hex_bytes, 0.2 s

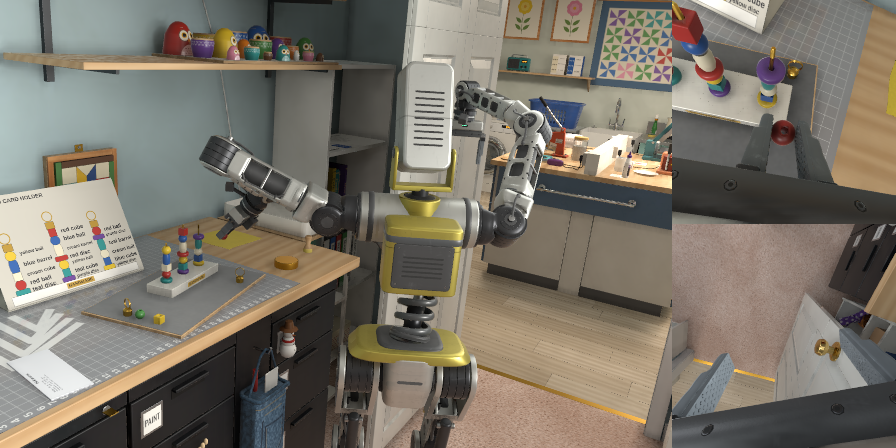R 408 326 1891, 0 100 0, -100 0 1, 110. L -299 577 1757, -63 74 23, 35 0 94, 24. Base. Camera 719, 2 29 96, 100 -7 0

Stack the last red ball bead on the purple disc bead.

800800800800800800000A0572E7D2800800800FF9800800800
